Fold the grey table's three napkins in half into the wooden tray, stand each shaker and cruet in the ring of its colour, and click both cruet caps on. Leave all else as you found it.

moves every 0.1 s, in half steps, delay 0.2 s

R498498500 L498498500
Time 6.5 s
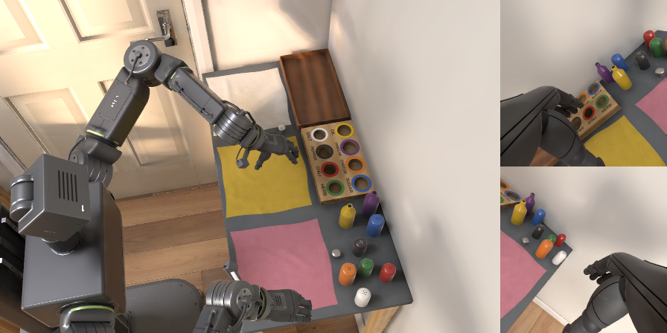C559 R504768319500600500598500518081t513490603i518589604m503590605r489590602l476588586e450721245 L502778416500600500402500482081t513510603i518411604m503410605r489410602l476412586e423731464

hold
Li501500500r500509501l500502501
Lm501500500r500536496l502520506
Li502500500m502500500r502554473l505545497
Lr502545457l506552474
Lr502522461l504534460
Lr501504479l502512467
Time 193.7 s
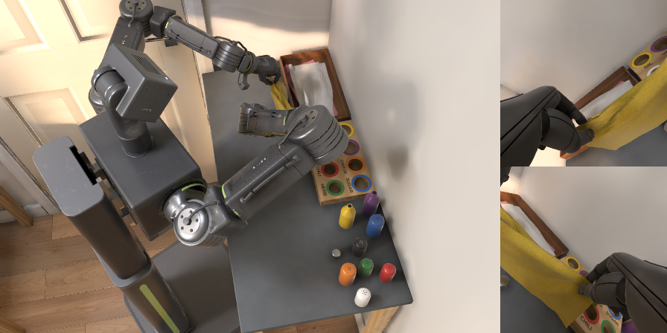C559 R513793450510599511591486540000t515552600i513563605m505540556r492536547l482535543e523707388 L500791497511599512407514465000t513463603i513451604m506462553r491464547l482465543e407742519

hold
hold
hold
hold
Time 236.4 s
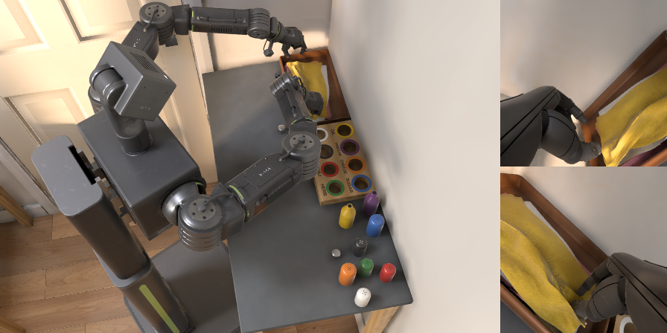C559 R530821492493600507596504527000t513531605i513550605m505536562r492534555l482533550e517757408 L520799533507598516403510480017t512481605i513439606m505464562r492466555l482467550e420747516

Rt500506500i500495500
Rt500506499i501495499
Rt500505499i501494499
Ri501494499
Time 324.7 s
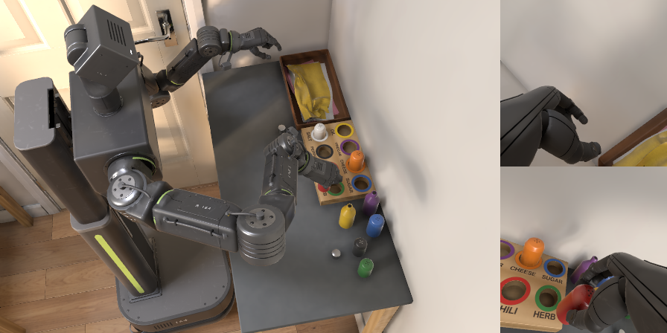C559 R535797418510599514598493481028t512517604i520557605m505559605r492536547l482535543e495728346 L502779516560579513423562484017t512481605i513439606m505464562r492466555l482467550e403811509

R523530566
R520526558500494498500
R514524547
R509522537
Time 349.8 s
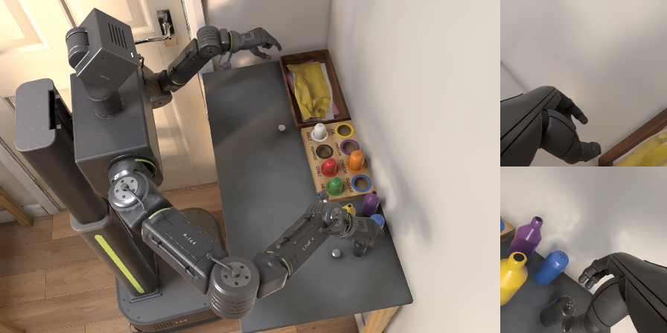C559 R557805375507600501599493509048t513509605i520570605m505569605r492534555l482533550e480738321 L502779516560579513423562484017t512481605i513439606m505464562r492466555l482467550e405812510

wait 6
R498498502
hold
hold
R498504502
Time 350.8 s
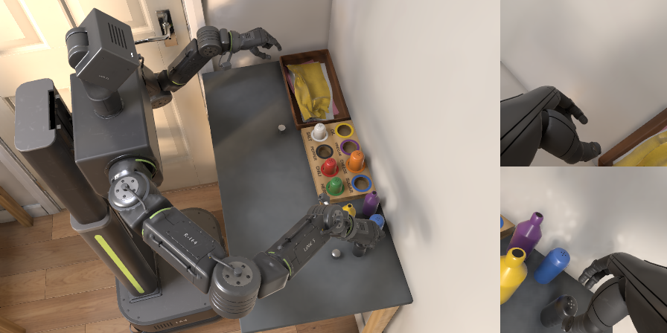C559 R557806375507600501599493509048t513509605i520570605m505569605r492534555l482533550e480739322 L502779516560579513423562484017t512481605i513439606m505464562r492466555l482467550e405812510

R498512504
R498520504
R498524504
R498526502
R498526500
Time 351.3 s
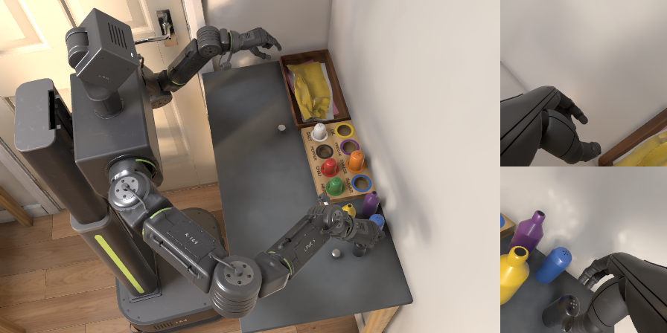C559 R557808376507600501599493509048t513509605i520570605m505569605r492534555l482533550e481739322 L502779516560579513423562484017t512481605i513439606m505464562r492466555l482467550e405812510

R498526500
R498526500
R498524500
R498522500
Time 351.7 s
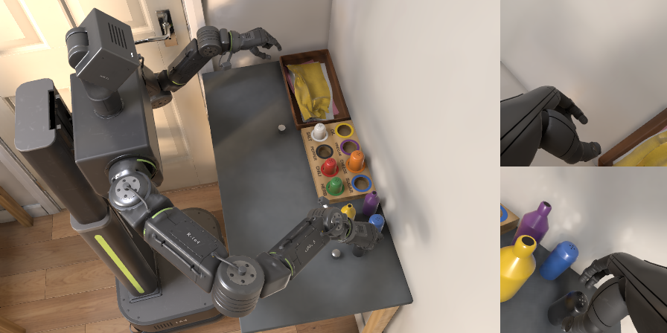C559 R557813376507600501599493509048t513509605i520570605m505569605r492534555l482533550e482741323 L502779516560579513423562484017t512481605i513439606m505464562r492466555l482467550e405812510

R498514500
hold
hold
hold
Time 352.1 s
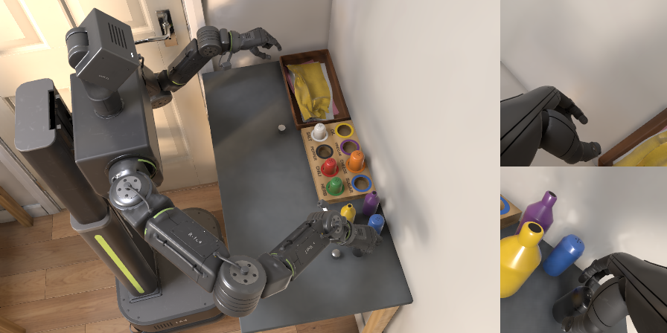C559 R557816376507600501599493509048t513509605i520570605m505569605r492534555l482533550e482743324 L502779516560579513423562484017t512481605i513439606m505464562r492466555l482467550e405812510

Rt500503500i500497500m500497500
Rt500505500i500495500m500495500
hold
Rt500505500i500495500m500495500
Rt500504500i500495500m500495500
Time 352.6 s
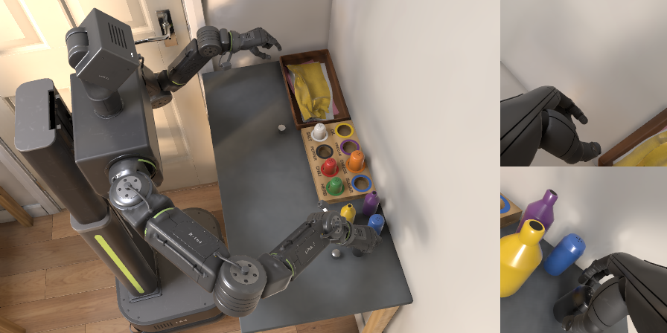C559 R557817376507600501599493509044t513511605i520567605m505567605r492534555l482533550e482743324 L502779516560579513423562484017t512481605i513439606m505464562r492466555l482467550e405812510

Rt500504500m500495500
Rt500504500i500496500m500495500
Rt499500500i500496500m500495500
Ri500496500m501500500
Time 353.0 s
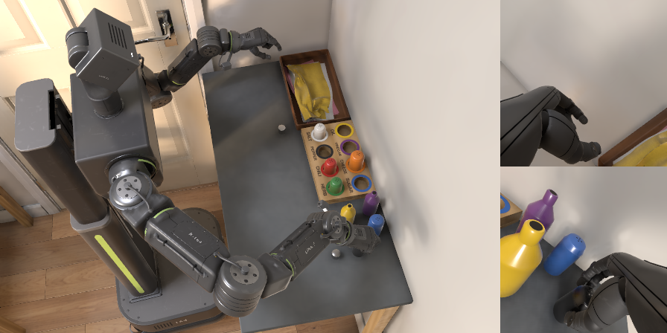C559 R557817376507600501599493509033t513515605i520561605m505561605r492534555l482533550e482743324 L502779516560579513423562484017t512481605i513439606m505464562r492466555l482467550e405812510

Ri500496500
Ri500496500
Ri500498500
Rt501507499m499497499l500500499
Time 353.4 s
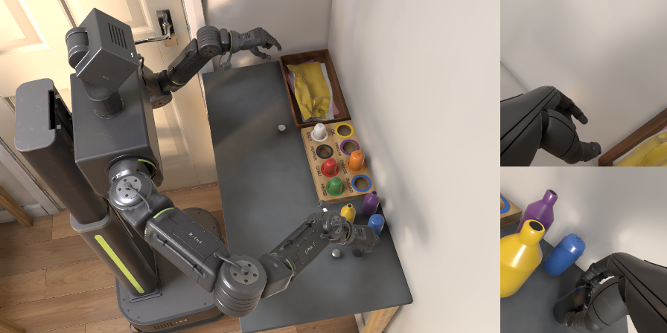C559 R557817376507600501599493509032t512514605i520557605m506560606r492534555l482533550e482743324 L502779516560579513423562484017t512481605i513439606m505464562r492466555l482467550e405812510

Rt501510498i500498499m499495498r500500497l500500498
Rm500496499
Rt501509499i500496499m500495499l501500498
Rt501510499i499495499r500500498l501501498
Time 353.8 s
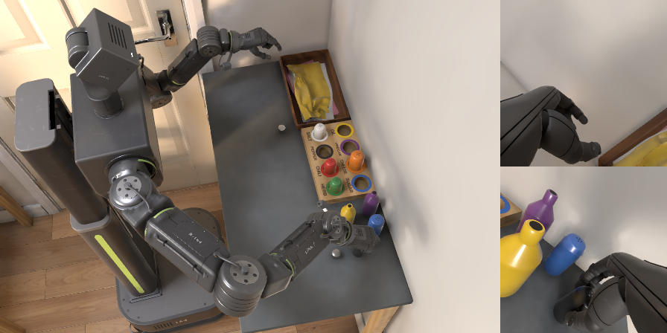C559 R557817376507600501599493509029t512516604i520557605m505559605r492534555l482533549e482743324 L502779516560579513423562484017t512481605i513439606m505464562r492466555l482467550e405812510

Rm500494499r500500498
Rt501512498i499494499m500493498r500500498l500500498
Rr500500498l500500498
Rr500500498
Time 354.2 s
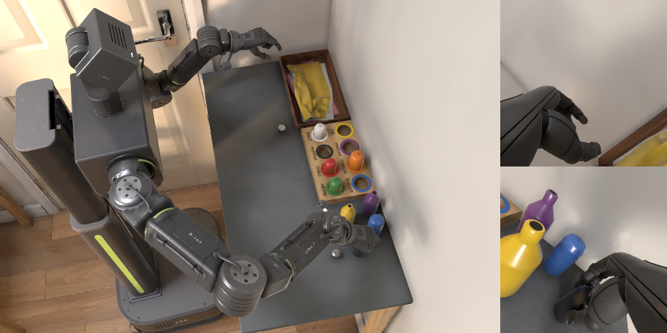C559 R557817376507600501599493509028t513517605i520556605m505559605r492534551l482534546e482743324 L502779516560579513423562484017t512481605i513439606m505464562r492466555l482467550e405812510

Rt500513497i499494498r500500498l500500498
Rr500501498
Rl500501498
hold
Rt501514497r500501499
Rm500492497
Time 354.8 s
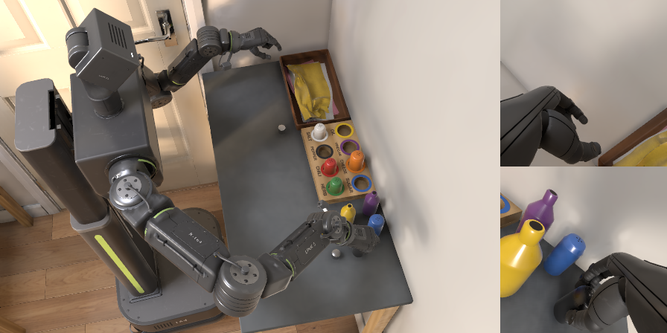C559 R557817376507600501599493509028t512517604i520556605m506559605r492535548l482534543e482743324 L502779516560579513423562484017t512481605i513439606m505464562r492466555l482467550e405812510

Ri499493498
Rt501515497r499501499
R496490500
R496476500m499492498
R494458500t501516496e492476493
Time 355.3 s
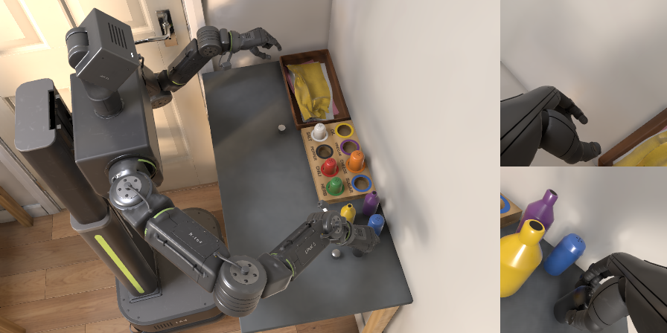C559 R557817376507600501599493509028t513517605i520556605m506559605r491536547l482535543e482743324 L502779516560579513423562484017t512481605i513439606m505464562r492466555l482467550e405812510

R490440501
R476432504498500500500
R453434508
R432442519
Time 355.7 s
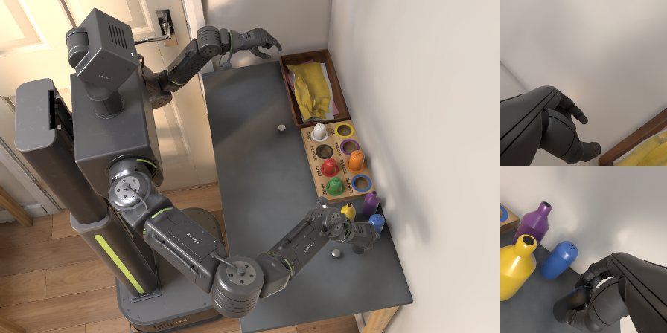C559 R556810376507600501599493509028t513517604i520556605m505559605r491536547l482535543e481740323 L502779516560579513423562484017t512481605i513439606m505464562r492466555l482467550e405812510

R415454529
R414468549
R424480574500498500500
R436490597500496500500e537490537
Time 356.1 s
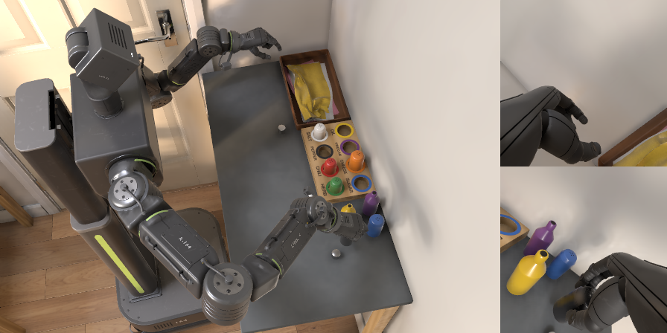C559 R546802379507600500599493509028t513517604i520556605m505559606r491536547l482535543e477738318 L502779516560579513423562484017t512481605i513439606m505464562r492466555l482467550e405812510

R447496612500494500500e555488561
R454498621500492500500e562486573
R460498625500492500500e565490585
R464498630e567494598
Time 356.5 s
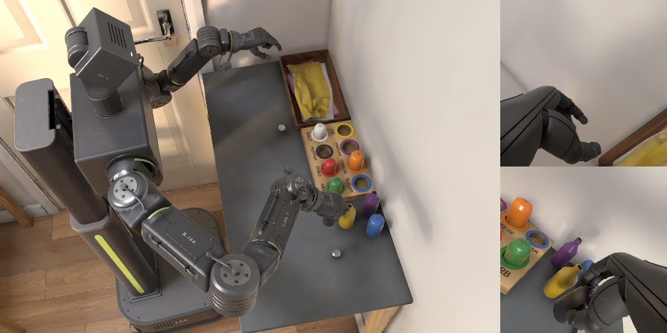C559 R536800394508600500599492511028t513517604i520556605m505559606r491536547l482535543e480736322 L502779516560579513423562484017t512481605i513439606m505464562r492466555l482467550e404812510

R470500632e566496610
R474502630e559498613
R476504626e551488618
R478504621502500500500e541482620
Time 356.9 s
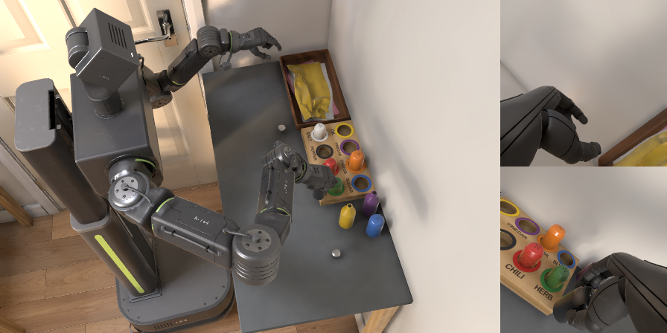C559 R531800414507600500599493513028t513517604i520556605m505559606r491536547l482535543e491735337 L502779516560579513423562484017t512481605i513439606m505464562r492466555l482467550e405812510

R483506615t500515497m500491497e530470623
R490508608e521472618
R496510600e515490612
R509512587e509502591
